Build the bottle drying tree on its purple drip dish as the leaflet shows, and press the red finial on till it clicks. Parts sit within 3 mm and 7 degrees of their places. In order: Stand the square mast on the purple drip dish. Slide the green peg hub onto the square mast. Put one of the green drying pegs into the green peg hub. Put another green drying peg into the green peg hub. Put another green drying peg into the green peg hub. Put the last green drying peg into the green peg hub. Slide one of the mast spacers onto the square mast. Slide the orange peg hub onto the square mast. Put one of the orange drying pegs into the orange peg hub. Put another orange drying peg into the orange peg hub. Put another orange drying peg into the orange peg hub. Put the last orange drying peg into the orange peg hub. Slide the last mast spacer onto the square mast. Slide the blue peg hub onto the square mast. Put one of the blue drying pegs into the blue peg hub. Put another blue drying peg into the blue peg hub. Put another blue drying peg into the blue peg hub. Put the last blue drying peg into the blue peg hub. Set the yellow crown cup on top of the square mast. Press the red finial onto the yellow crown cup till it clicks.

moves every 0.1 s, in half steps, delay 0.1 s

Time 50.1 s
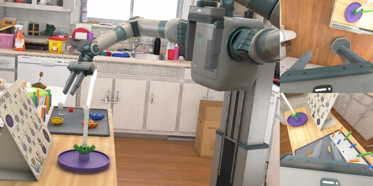C512 R425617748467572439416507554033e504538846 L552546581500600500458500591128e620512543

R437510642503540508500
R436512640503538508500
R434514639503534508500
R434516636503530508500
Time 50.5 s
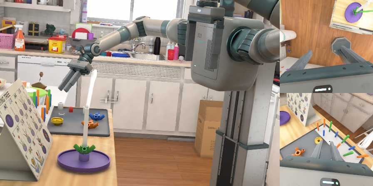C512 R415619768453571448428503569033e510538849 L552546581500600500458500591128e620512543

R436518628503520505500
R438520616
R448520590
R457520561
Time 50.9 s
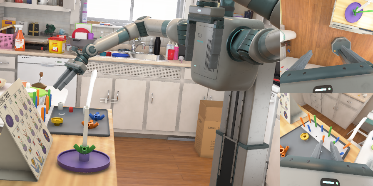C512 R404623790446571454436501577033e511538850 L552546581500600500458500591128e620512542

R472516532
R484512512
hold
hold
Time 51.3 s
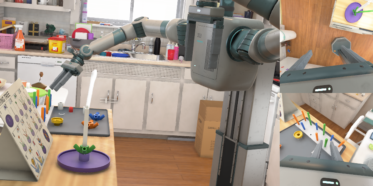C512 R399625794446571454436501577033e509539849 L552546581500600500458500591128e620512542

hold
hold
hold
R494510492
R485520484
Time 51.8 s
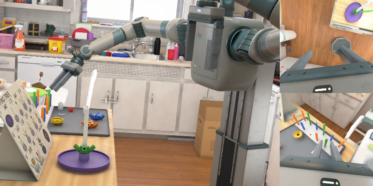C512 R399625794446571454436500577033e508539848 L552546581500600500458500591128e620512543

R479532476e460510476
R474534475e454508470
R477530477502502501500
R480524483
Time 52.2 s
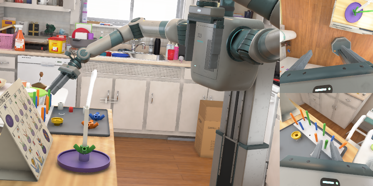C512 R395631791446571454436500577033e502541844 L552546581500600500458500591128e620511542

R491514489
hold
hold
R503498500500500500467
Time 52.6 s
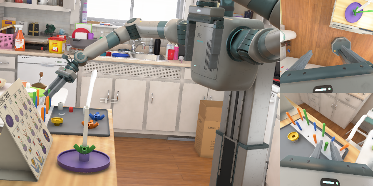C512 R393633789445571455436500577033e500541843 L552546581500600500458500591128e620511543

hold
hold
hold
hold
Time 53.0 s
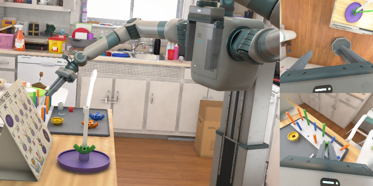C512 R393633789445571455436500577011e500541842 L552546581500600500458500591128e620511543

hold
R503474500
R503446500
R504410495501500498500
R508388488501500496500
R514376469502502491500
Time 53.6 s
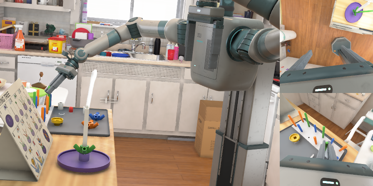C512 R393627789445571455436500577011e502540844 L552546581500600500458500591128e620511543

R518378449502504486500
R523396425505508483500
R529420400504508480500
R533450380506508478500
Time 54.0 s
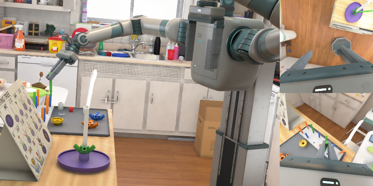C512 R396608782449575457438503578012e505536846 L552546581500600500458500591128e620511543

R538474368504508477500e437480453
R540494363504508477500e428478442
R542510361504508477500e420478433
R542516361504508477500e415482423
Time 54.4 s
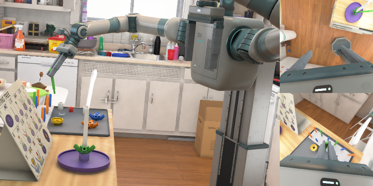C512 R402602759458583462443509582012e493532837 L552546581500600500458500591128e620511542

R542518361504508477500e412484412
R540518360504508477500e413482405
R539520361504508477500e415486399
R536520362504508477500e418484391
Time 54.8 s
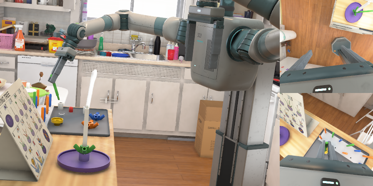C512 R408605738467588466448513584012e483530827 L552546581500600500458500591128e620511543

R536520362504508477500
R535520360504508477500
R535518360504508477500
R533518359506510478500e435500361
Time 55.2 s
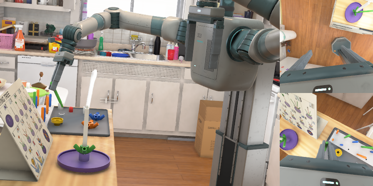C512 R413609716477592470454517587012e470528809 L552546581500600500458500591128e620512543

R533520359506510478500e444500358
R533520359504508480500e450506353
R532520360503508479500e460510354
R532520360503508479500
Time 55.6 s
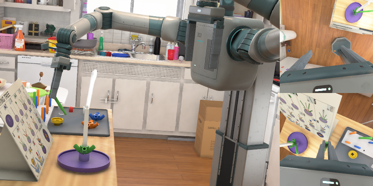C512 R418612692488596474461520590012e460528786 L552546581500600500458500591128e620511542

R533522362503508479500
R533522362504508480500
R532522363503508481500e494528346
R530524362e501528347
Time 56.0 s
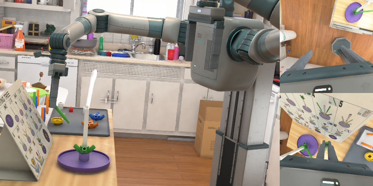C512 R423616669499597477468522592012e456531762 L552546581500600500458500591128e620512543

R529524363501504493500e511528350
R528524371e519530365
R526522382e523530374
R522516408 Le500496500
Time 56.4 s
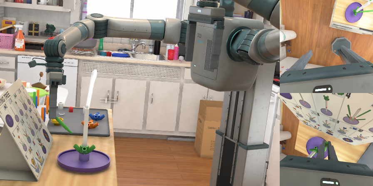C512 R428621646505597478472522593012e457535738 L552546580500600500458500591128e620511543

R520516435
R513508464
R510508485
hold
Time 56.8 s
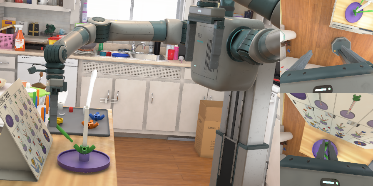C512 R431624633504597478472522593012e460538725 L552546580500600500458500591128e621511543

hold
hold
hold
hold
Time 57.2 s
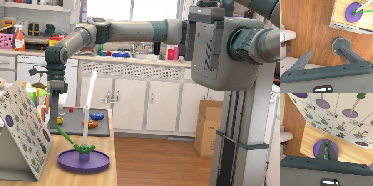C512 R432624632504597478472523593012e460538725 L552546581500600500458500591128e621511543

hold
R502498507
hold
hold
hold
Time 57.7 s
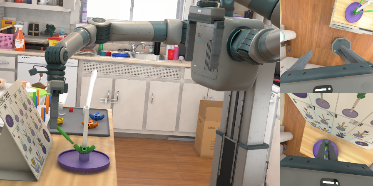C512 R432624632504597478472522593012e460538725 L552546580500600500458500591128e621511543

hold
R505500504
R508504507499500502500
R513508506
R516512506
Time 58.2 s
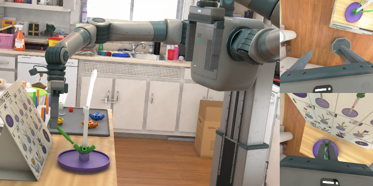C512 R432625633504597478472523593012e460539725 L552546580500600500458500591128e621511543

R520516504
R520518504
R523518504
R522518506
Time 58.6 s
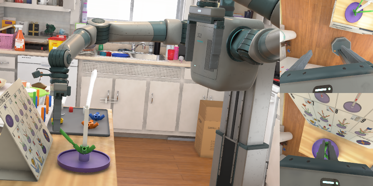C512 R435627633504597477472523593012e460540727 L552546581500600500458500591128e621511543

R517512505
hold
hold
hold
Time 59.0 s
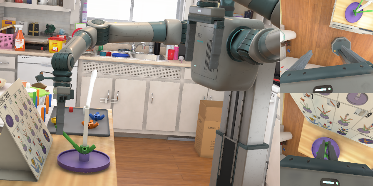C512 R438630633504597477472523593012e459541728 L552546580500600500458500591128e621511543

R503498503500500500519
hold
hold
R500498503
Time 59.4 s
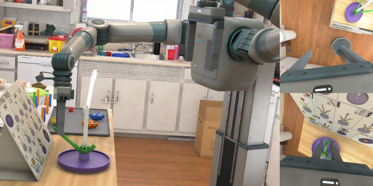C512 R438630633504597477472523593031e460541727 L552546580500600500458500591128e621511543

hold
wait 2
R501476508
R499456513
R500444516
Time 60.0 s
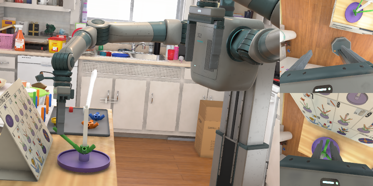C512 R438627634504597477472523593031e459539729 L552546580500600500458500591128e621511543

R500450518
R489458533
R477466554e490478542
R462468583e487480566
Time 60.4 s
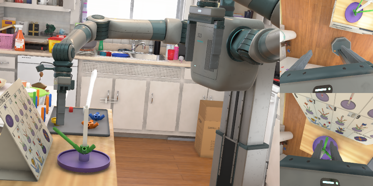C512 R437621637503597477472523593031e458536731 L552546580500600500458500591128e621511543

R450468605502500501500e487478582 Le497498500
R443468623504498501500e490480590
R441472632507496501500e493484584
R439474633509494502500e495486578
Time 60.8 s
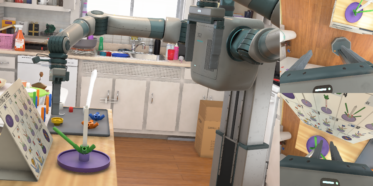C512 R428616654503598478471521593031e456532745 L552546581500600500458500591128e621510543

R438478632510494501500e499490574
R439482633511494502500e502490571
R438486635511494502500e503490564
R438490635511492502500
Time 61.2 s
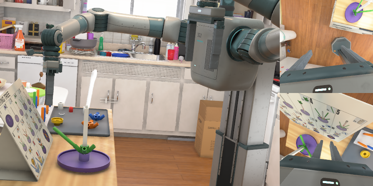C512 R418613675502599484468516593031e456529759 L552546580500600500458500591128e621511543

R437494636511492502500
R438502635511492502500
R437508633511494502500e504510541
R435516632513494503500e505508534
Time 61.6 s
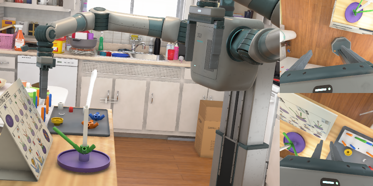C512 R406613699502600490463510592031e457529772 L552546581500600500458500591128e621511543

R434520631513494503500e506514529
R435524629513492503500e503516518
R435528629510494504500e501522517
R439530619509494502500
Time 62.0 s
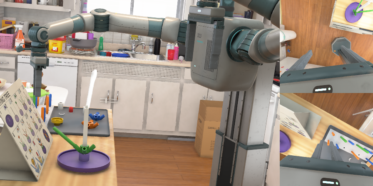C512 R396616718501600496460504592031e457530776 L552546581500600500458500591128e621511543

R445528606506496502500
R458528585
R469522563503500503500
R484518537
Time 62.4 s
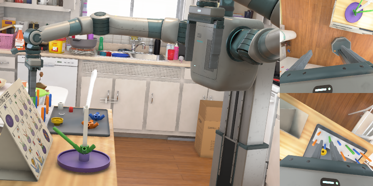C512 R387621734501600499458501591031e458534778 L552546581500600500458500591128e621511543

R493512517
hold
hold
hold
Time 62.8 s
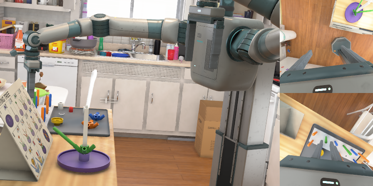C512 R385623737500600500458500591031e458536779 L552546581500600500458500591128e621511543

hold
hold
R503498500
R504498498
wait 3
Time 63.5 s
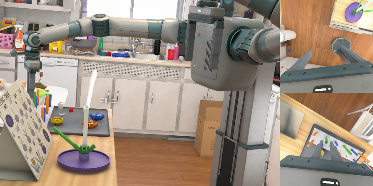C512 R385623737500600500458500591031e458536779 L552546581500600500458500591128e621511543

hold
R503514500
R503530500
R504546501
R504550501
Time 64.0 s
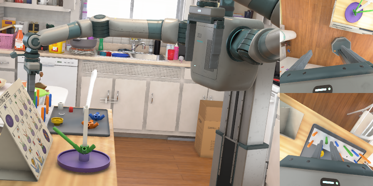C512 R385627737500600500458500591031e458539778 L552546581500600500458500591128e621511543

R504544501
R503536500500500500500e499522480
R502520501e497514482
Re499508486
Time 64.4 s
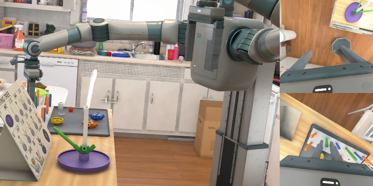C512 R385634737500600500458500591031e458542777 L552546581500600500458500591128e621511543

R503502500
R504500501500500500469
hold
hold
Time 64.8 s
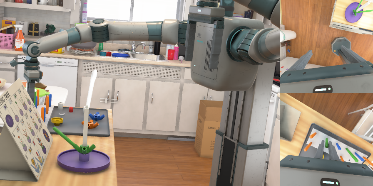C512 R385634737500600500458500591012e458543776 L552546581500600500458500591128e621511543

hold
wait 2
R503474500
R503448500
R508414494499500502500e502450515
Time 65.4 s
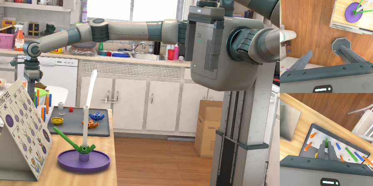C512 R385633737500600501458499591012e458542776 L552546581500600500458500591128e621511543

R517392486499500504500
R535382469498500509500
R552384453497502513500
R567396436495502517500
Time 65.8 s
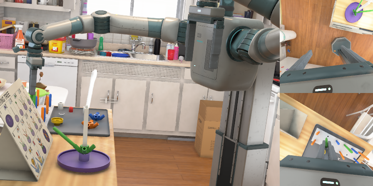C512 R388616734496600500458499591012e459533782 L552546581500600500458500591128e621511543

R576410425496502520500e518438540
R584424416494502522500e514444526
R590434412494504522500
R596446409494504522500
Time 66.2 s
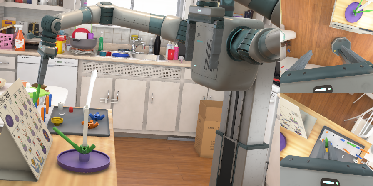C512 R402601719482598497460495592012e462520791 L552546581500600500458500591128e621511543

R599456408494502522500
R600464407494502522500e497468473
R603474407494502522500
R604480405494502522500
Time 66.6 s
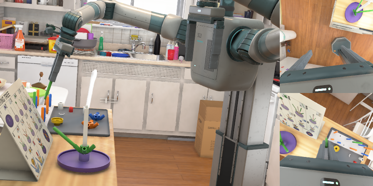C512 R418594704469595495463493593012e462514788 L552546581500600500458500591128e621511543

R604488405494502522500
R604494405494502522500e483482413
R604500405494502522500
R604508408494502522500
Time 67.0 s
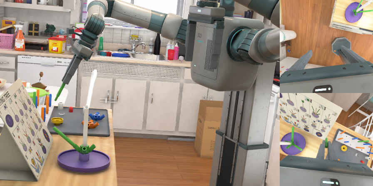C512 R433593690459591493465491593012e461512780 L552546581500600500458500591128e621511543

R604514408494502522500
R603522409494502522500e490512353
R603528409494502522500e495518344
R602534411496502523500e504528331
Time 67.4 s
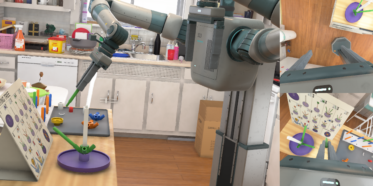C512 R450596675448585491467489594012e458512760 L552546581500600500458500591128e621511543

R600540412494502522500e514540329
R598548415496502520500e524552330
R596554417495502517500e536560332
R595560419497502513500e542568346
